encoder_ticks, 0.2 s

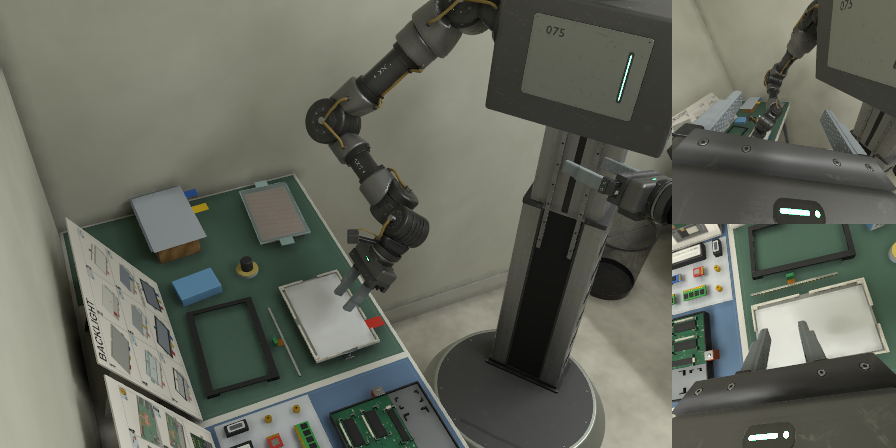R joints 33 40 -88 105 35 -87 -97, 476 -307 111, 53 -38 -76, -59 -81 0, 39. L joints 42 40 -23 126 -60 38 -130, 358 93 538, -35 -93 -9, -87 35 -35, 110. Torso joints 941. Base. Camera 1396 245 1244, -64 -40 -65, -52 85 -1
2421,2505,1044,3247,2449,1056,942,39,2530,2502,1784,3485,1364,2480,574,110,941,0,0,2048

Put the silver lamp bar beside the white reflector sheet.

2317,2497,1256,3172,2407,1153,826,38,2528,2503,1783,3484,1363,2481,571,110,942,0,0,2048
